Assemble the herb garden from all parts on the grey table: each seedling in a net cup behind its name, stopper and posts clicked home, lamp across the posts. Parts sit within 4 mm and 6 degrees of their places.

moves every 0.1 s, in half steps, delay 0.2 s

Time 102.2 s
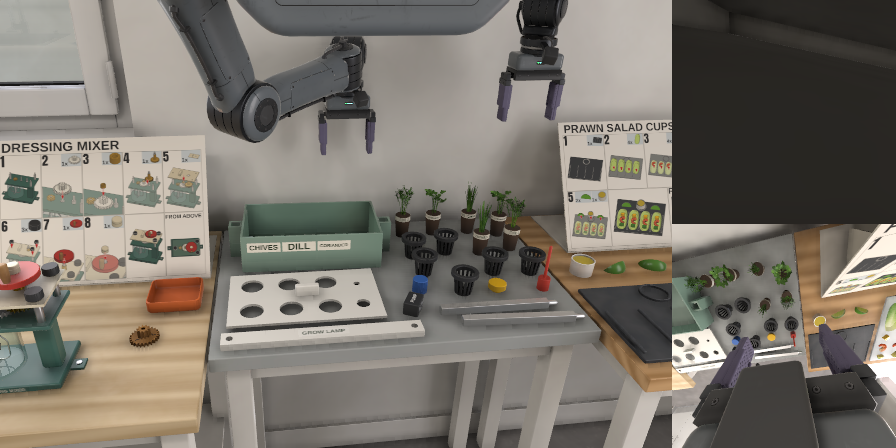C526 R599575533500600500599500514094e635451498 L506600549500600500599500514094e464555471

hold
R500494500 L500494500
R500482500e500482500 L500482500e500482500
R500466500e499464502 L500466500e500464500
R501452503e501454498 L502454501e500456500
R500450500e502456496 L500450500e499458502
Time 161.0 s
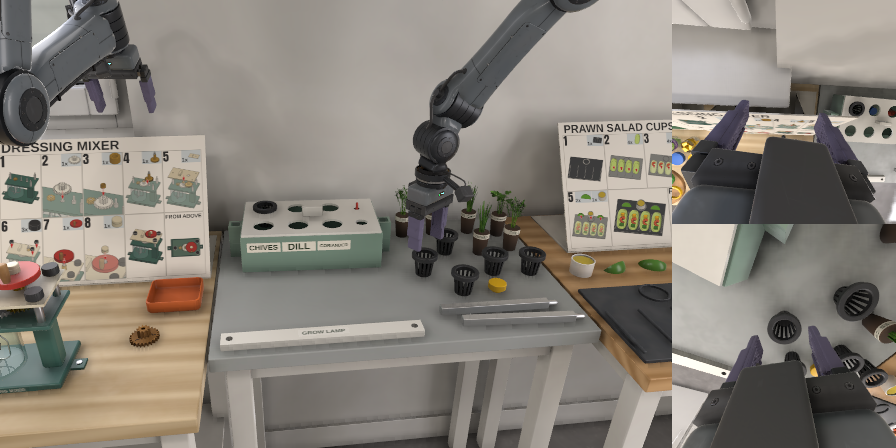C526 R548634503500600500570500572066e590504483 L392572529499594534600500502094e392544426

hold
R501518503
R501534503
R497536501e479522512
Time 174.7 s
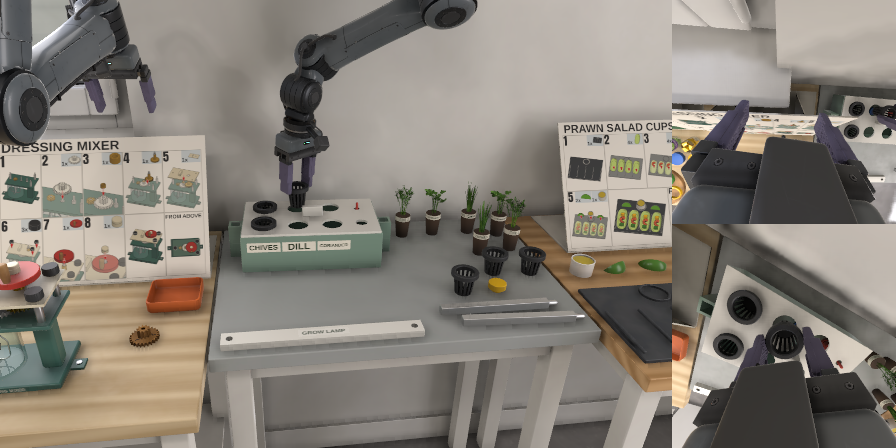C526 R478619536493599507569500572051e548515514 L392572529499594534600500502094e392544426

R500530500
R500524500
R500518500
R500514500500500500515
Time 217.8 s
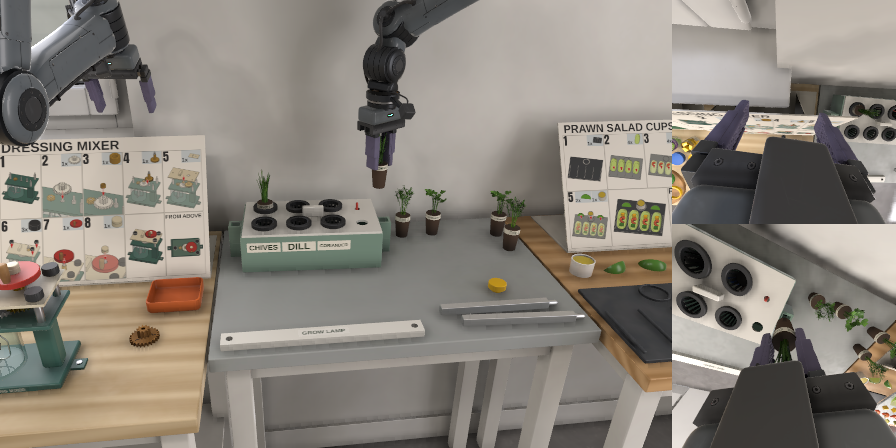C526 R518603532500600500576500566032e577498508 L392572529499594534600500502094e392544426

R398504462
R399504465
R399506465
R399508465e410530523
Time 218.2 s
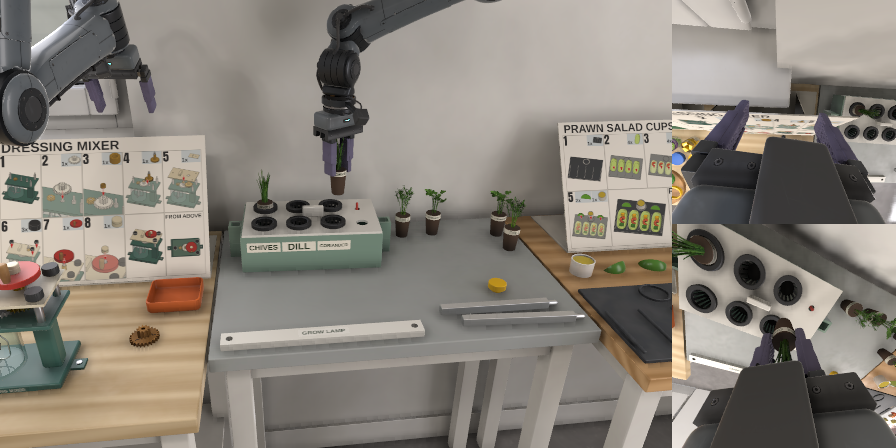C526 R496604524500600500575500566032e561506515 L392572529499594534600500502094e392544426

R399512465
R407516468
R421524471
R441528480
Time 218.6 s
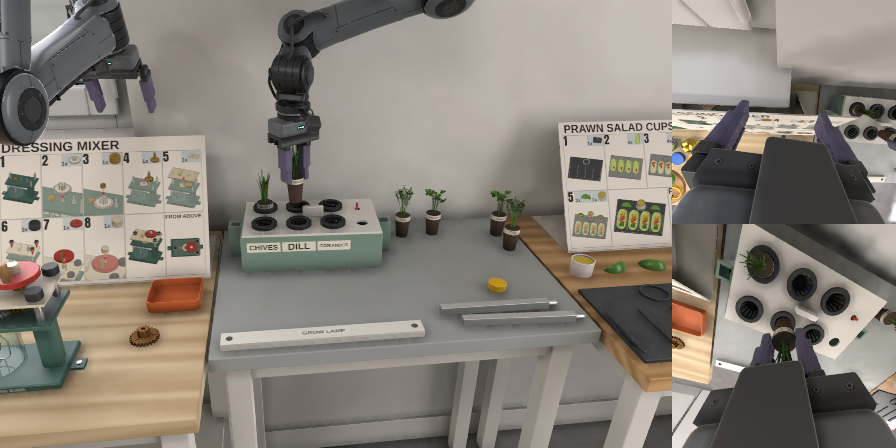C526 R474606517500600500575500566032e541513518 L392572529499594534600500502094e392544426

R466526487
R485522495
R496512498
hold
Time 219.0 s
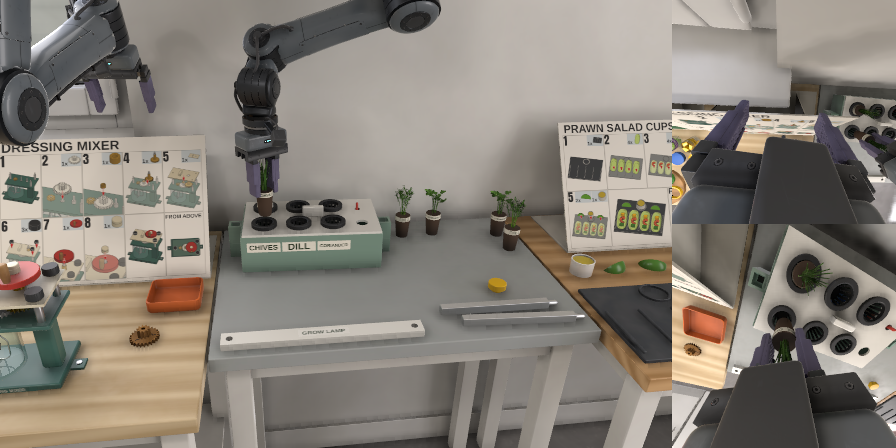C526 R462612513500600500576500566032e532517516 L392572529499594534600500502094e392544426

R500500500
hold
R500502500
R500514500
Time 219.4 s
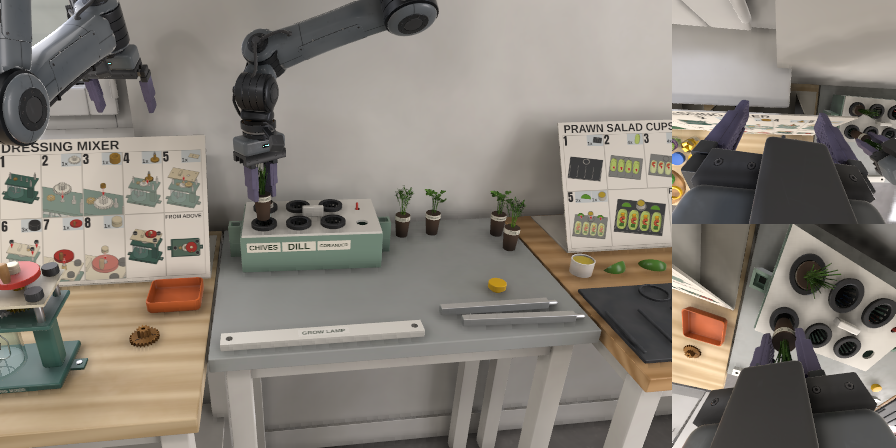C526 R462613513500600500575500566032e532518516 L392572529499594534600500502094e392544426

R500528500
R500536500
R500538500e489508495
R500536500
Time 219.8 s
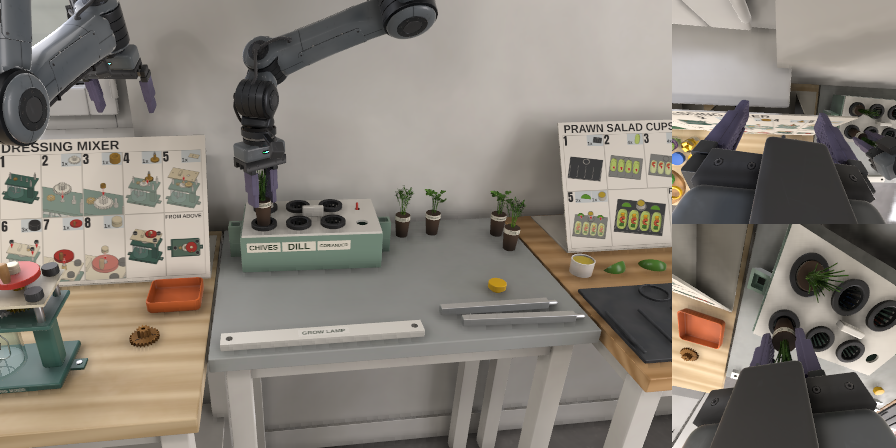C526 R462618513500600500575500566032e531519515 L392572529499594534600500502094e392544426

R499530502
R500524500
R500518500500500500514
R500510500
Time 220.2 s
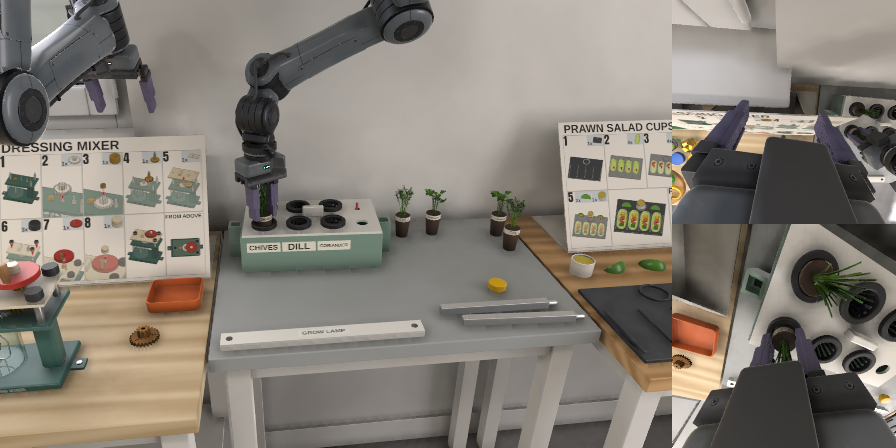C526 R462625513500600500575500566032e529521513 L392572529499594534600500502094e392544426

R501504498
hold
hold
hold
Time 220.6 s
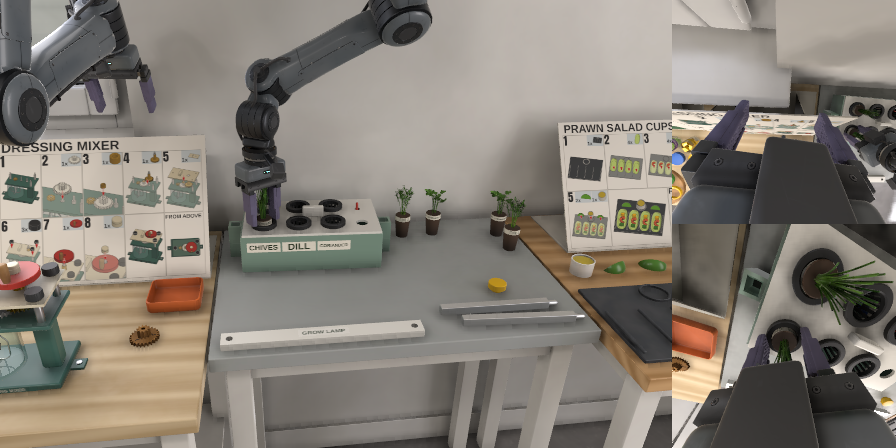C526 R462627513500600500575500566046e529522513 L392572529499594534600500502094e392544426

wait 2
R500482500
R500460500
R499432502
R499412502500498500500e517468525
